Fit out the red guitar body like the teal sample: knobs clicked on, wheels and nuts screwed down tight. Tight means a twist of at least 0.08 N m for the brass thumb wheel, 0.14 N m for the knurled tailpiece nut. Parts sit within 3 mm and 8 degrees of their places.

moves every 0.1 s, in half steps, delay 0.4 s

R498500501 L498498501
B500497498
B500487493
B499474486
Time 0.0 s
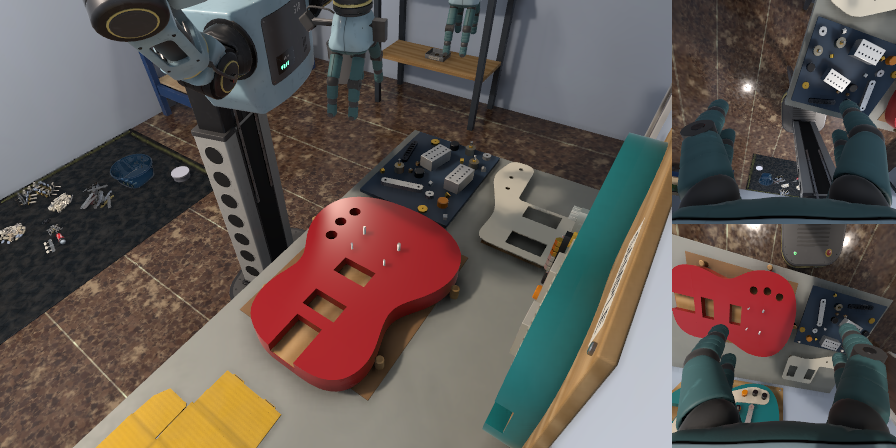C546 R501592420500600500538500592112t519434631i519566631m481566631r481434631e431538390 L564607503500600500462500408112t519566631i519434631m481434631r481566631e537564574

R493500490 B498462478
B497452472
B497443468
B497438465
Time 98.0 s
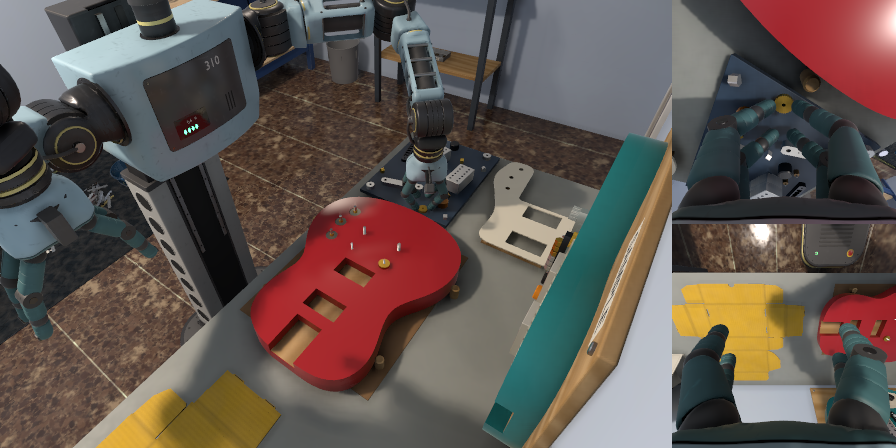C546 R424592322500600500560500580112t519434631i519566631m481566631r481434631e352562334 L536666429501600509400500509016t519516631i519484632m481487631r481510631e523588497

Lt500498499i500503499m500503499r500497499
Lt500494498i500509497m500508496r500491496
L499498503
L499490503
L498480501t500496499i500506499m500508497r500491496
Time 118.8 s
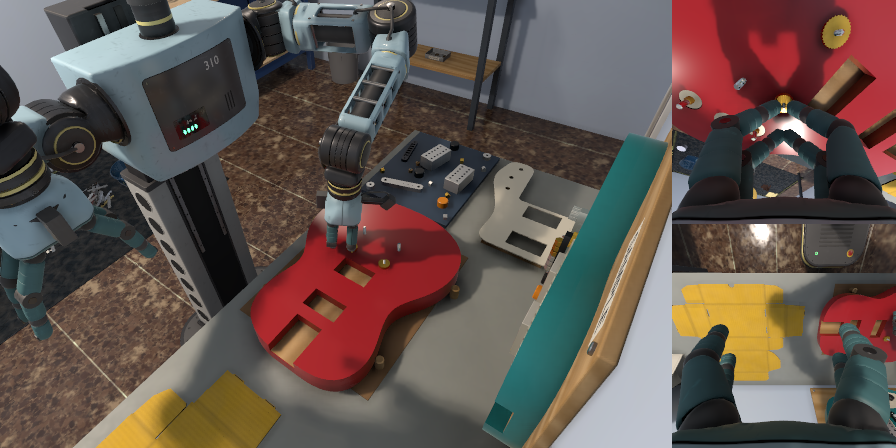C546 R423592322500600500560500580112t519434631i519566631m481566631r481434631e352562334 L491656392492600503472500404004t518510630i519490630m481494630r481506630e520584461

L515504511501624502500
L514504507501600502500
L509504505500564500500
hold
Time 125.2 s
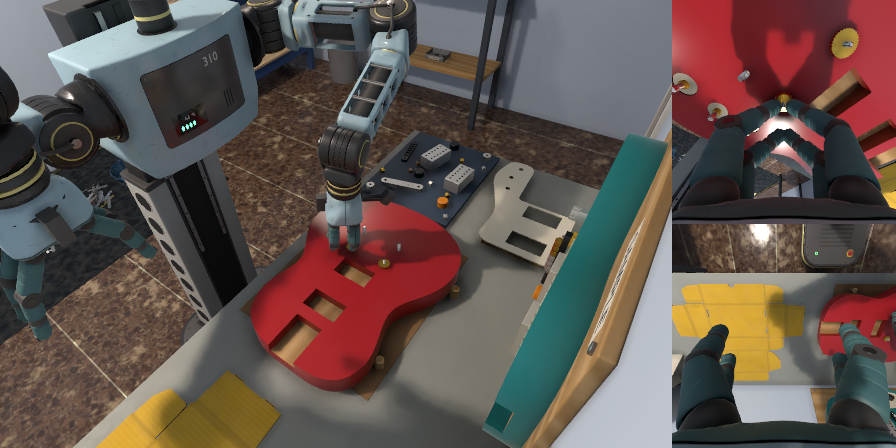C546 R423592322500600500560500580112t519434631i519566631m481566631r481434631e352562334 L491656390492600500499500400004t519510631i519490632m481495631r481505631e520583460

L517508515501640502500
L517508510501622502500
L514508507501596502500
L509508505503562501500
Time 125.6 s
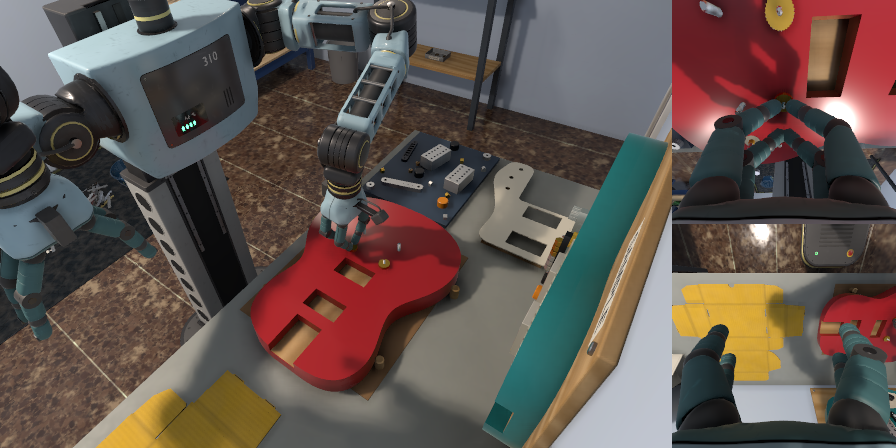C546 R423592322500600500560500580112t519434631i519566631m481566631r481434631e352562334 L493656394495600507422501437004t519510631i519490632m481495631r481505631e520583460

L506508504
hold
hold
hold
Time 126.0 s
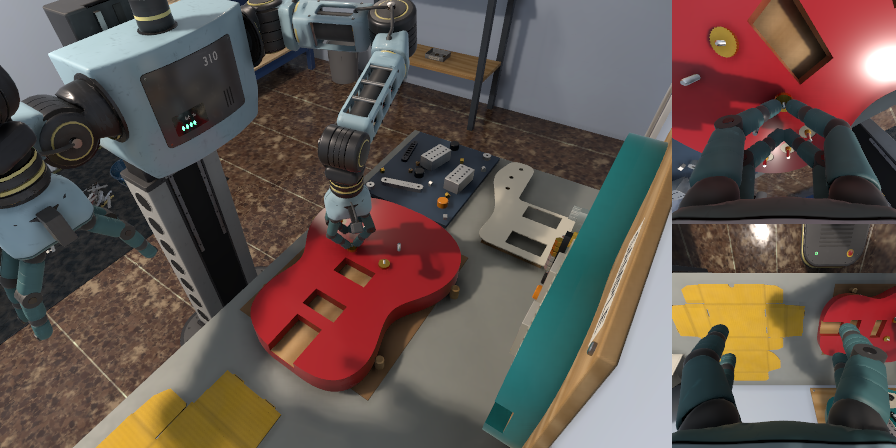C546 R423592322500600500560500580112t519434631i519566631m481566631r481434631e352562334 L495656395500600508400500490004t519510631i519490632m481495631r481505631e520583461

hold
L502506504t500484492i500523488m500520488r500480488
L502502504t500492496i500512493m500509494r500491494
L502500504t500502499i500500498m500495499r500505499
L500498504500498500500t500506500i500495500m500490501r500510501
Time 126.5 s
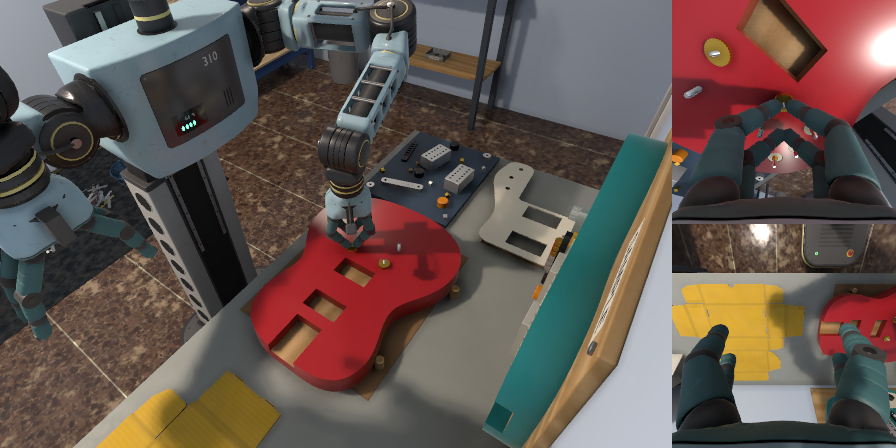C546 R423592322500600500560500580112t519434631i519566631m481566631r481434631e352562334 L495656395500600509400500496004t519510631i519490632m481495631r481505631e520583460

L497496503500480500500t500506500i500494500m500491501r500509501
L492496501500454500500t500506501
L487498499500418500500t500502500
L483500496500390500500i500499500
L482500492500370500500t500499500
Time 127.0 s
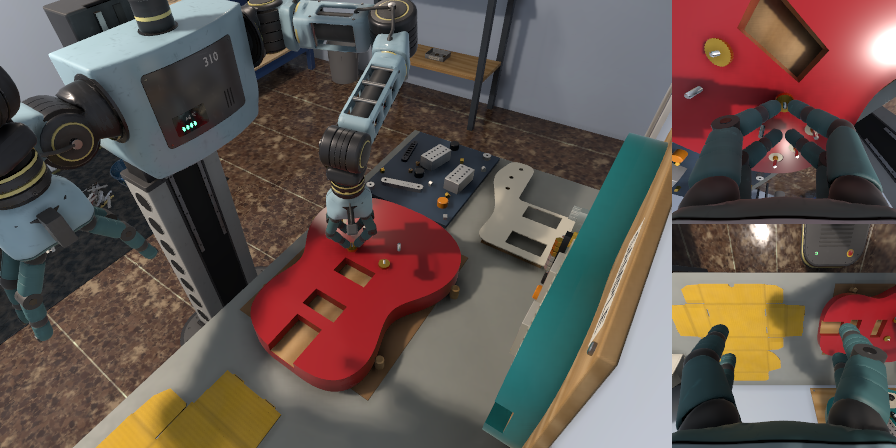C546 R424592322500600500560500580112t519434631i519566631m481566631r481434631e352562334 L496656395500600509400500494011t519514631i519487631m481487631r481513631e520583461

L485500489500362500500
L486498488500360500500
L489498485500358500500e500498500
L493498483499358498500e499496498
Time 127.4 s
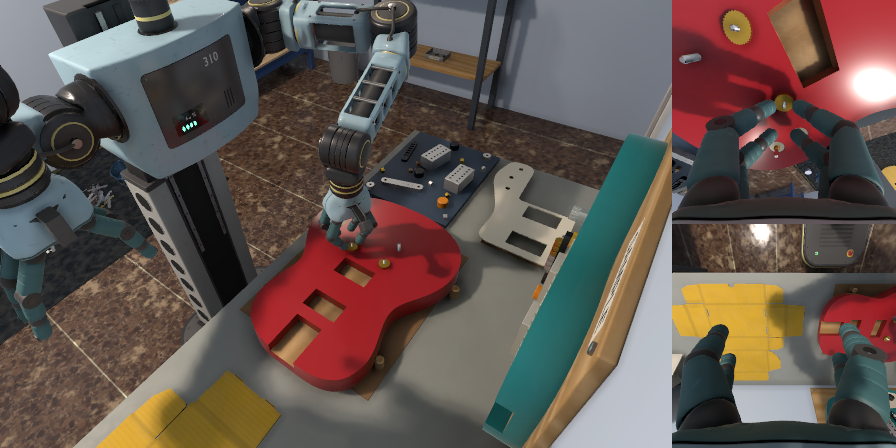C546 R423592322500600500560500580112t519434631i519566631m481566631r481434631e352562334 L494656394496600508412500453016t519516631i519484631m481485631r481515631e520584461

L497500482499358498500e498492496
L501500482500358500500
L506500482500358500500
L509500485500358500500
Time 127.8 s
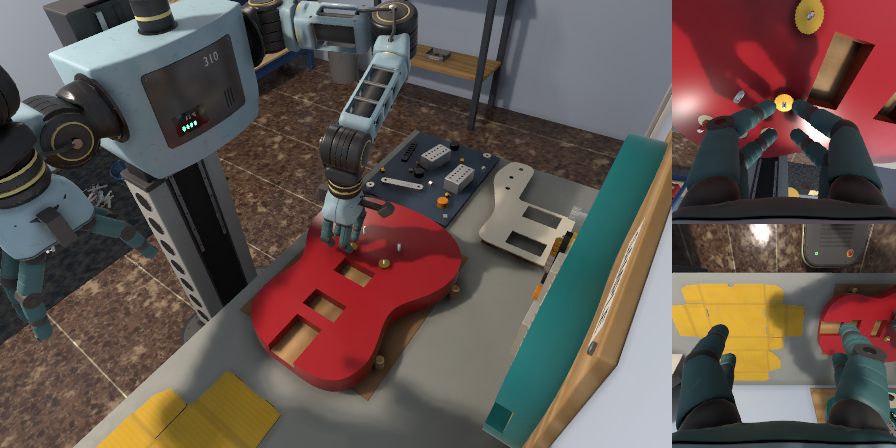C546 R424592322500600500560500580112t519434631i519566631m481566631r481434631e352562334 L491656391491600502479500402015t519516631i519484631m481485631r481515631e520584461

L512500486500358500500
L515500489499358498500
L518498492499358498500
L520498496499358498500e498492496
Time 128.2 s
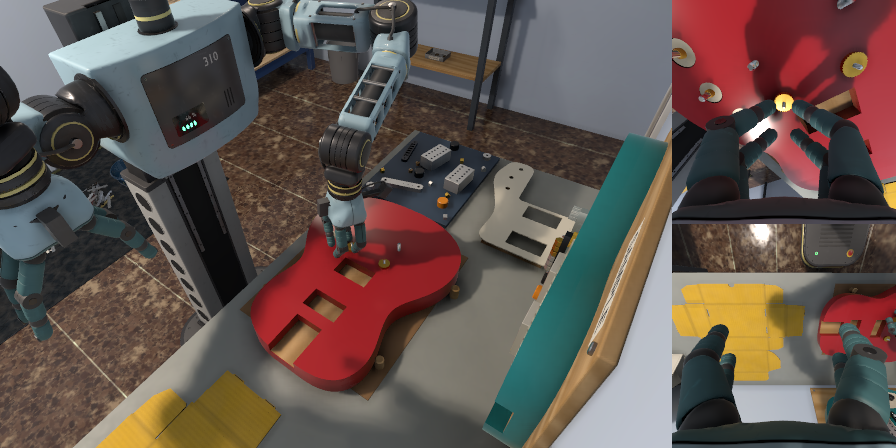C546 R424592322500600500560500580112t519434631i519566631m481566631r481434631e352562334 L492656388492600497545500411015t519516631i519484631m481485631r481515631e520584461

L520498500500358500500e498492496
L519500505498358501500e498492496
L518500508498362501500e498494496
L517500510499380498500
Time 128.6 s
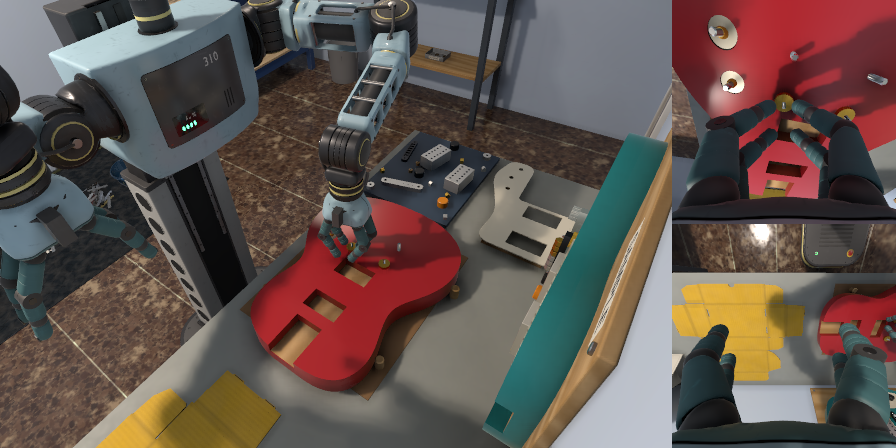C546 R424592322500600500560500580112t519434631i519566631m481566631r481434631e352562334 L495656386498600492597500478015t519516631i519484631m481485631r481515631e520583461

L513498510500404500500
L508498508500440500500
L502498506500468500500
hold
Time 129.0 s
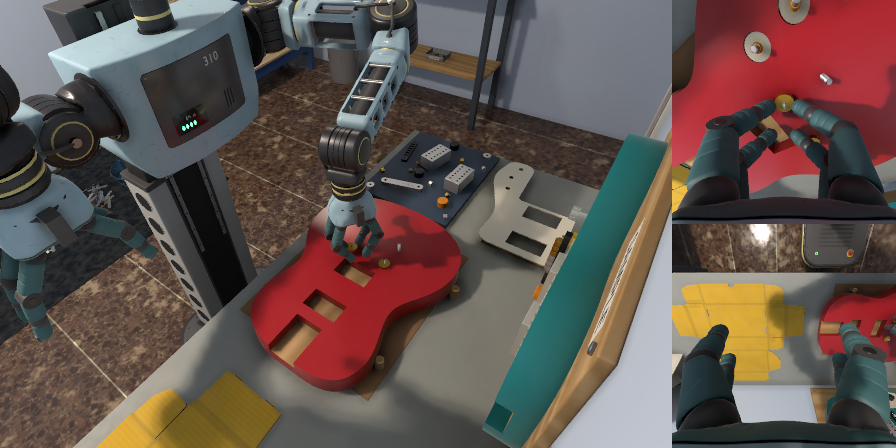C546 R424592322500600500560500580112t519434631i519566631m481566631r481434631e352562334 L498656387504600493586500550015t519516631i519484631m481485631r481515631e520582461

hold
L499500503
hold
Lt500495500i500504500m500505500r500495500
